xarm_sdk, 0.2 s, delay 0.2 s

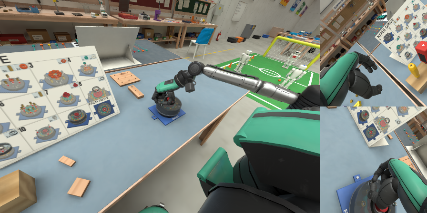R 435 -375 871, 0 0 -100, 78 62 0, 0, tips 18 36 106, 19 55 108, 6 44 64, -10 42 58, -22 41 52. L 403 348 1120, 17 -6 -98, -92 34 -18, 40, tips 15 -19 125, 23 -75 126, 6 -74 125, -10 -41 66, -21 -39 60. Base. Head -42 33. Camera 156 -59 1231, 50 -56 -66, -65 -75 14
right.set_servo_cartesian([435.0, -375.3, 870.9, -179.8, 0.1, 128.5])
right.set_gripper_position(0)
right.move_thumb(17.6, 35.8, 105.8)
right.move_index(19.1, 54.5, 108.4)
right.move_middle(6.2, 44.5, 64.1)
right.move_ring(-9.9, 41.6, 57.9)
right.move_little(-21.7, 41.4, 52.3)
left.set_servo_cartesian([402.8, 348.1, 1119.8, -169.6, 0.0, -110.0])
left.set_gripper_position(357)
left.move_thumb(14.7, -19.2, 124.5)
left.move_index(23.3, -74.7, 125.7)
left.move_middle(5.9, -74.2, 125.2)
left.move_ring(-9.7, -40.6, 65.8)
left.move_little(-20.9, -38.7, 59.8)
base.move(0.0, 0.0, 0.0)
head.move(-41.7, 33.2)

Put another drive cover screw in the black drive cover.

right.set_servo_cartesian([434.7, -375.7, 869.9, -179.8, 0.1, 128.5])
right.set_gripper_position(41)
right.move_thumb(17.5, 30.5, 105.9)
right.move_index(19.2, 57.9, 108.0)
right.move_middle(6.2, 44.5, 64.0)
right.move_ring(-10.4, 41.2, 58.6)
right.move_little(-21.4, 41.5, 52.2)
left.set_servo_cartesian([402.8, 348.0, 1119.9, -169.6, 0.0, -110.0])
left.set_gripper_position(355)
left.move_thumb(14.8, -19.2, 124.5)
left.move_middle(5.4, -74.0, 125.1)
left.move_ring(-9.7, -40.7, 65.6)
left.move_little(-20.7, -38.6, 59.8)
base.move(0.1, -0.2, 0.0)
